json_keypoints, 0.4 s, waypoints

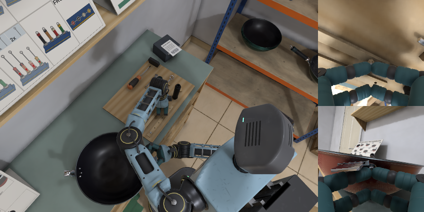R 308 170 61, 31 90 31, 92 -37 16, 0, tips 19 -7 110, 19 8 110, -19 6 110, -19 -7 112. L 469 -73 20, -13 -16 -98, 75 -67 1, 0, tips 18 7 108, 19 -7 108, -19 -6 108, -19 6 108. Base. Camera 105 348 1090, 32 -34 -88, -60 -80 9
{"right": {"points": [271.1, 61.8, 24.1, 298.7, 173.4, 59.9, 317.0, 166.1, 63.1], "thumb": [18.6, -6.7, 109.6], "index": [18.6, 8.3, 109.7], "middle": [-18.6, 6.3, 110.4], "ring": [-18.6, -6.6, 112.2]}, "left": {"points": [484.9, -54.0, 137.4, 476.3, -79.6, 20.0, 461.4, -66.3, 19.9], "thumb": [18.3, 7.1, 108.4], "index": [18.6, -7.2, 108.1], "middle": [-18.6, -6.2, 107.7], "ring": [-18.6, 6.4, 107.8]}, "base": [0.0, 0.0, 0.000]}

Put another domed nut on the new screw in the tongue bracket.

{"right": {"points": [269.5, 61.2, 24.6, 298.1, 172.6, 60.3, 316.3, 165.1, 63.5], "thumb": [18.6, -3.0, 107.2], "index": [18.6, 2.2, 105.4], "middle": [-18.6, 3.8, 108.8], "ring": [-18.6, -4.5, 111.2]}, "left": {"points": [485.1, -53.7, 155.4, 476.4, -79.4, 38.1, 461.5, -66.0, 38.0], "thumb": [18.3, 4.7, 106.9], "index": [18.6, -3.2, 106.1], "middle": [-18.6, -2.2, 105.7], "ring": [-18.6, 3.3, 106.1]}, "base": [-0.2, 0.7, 0.000]}
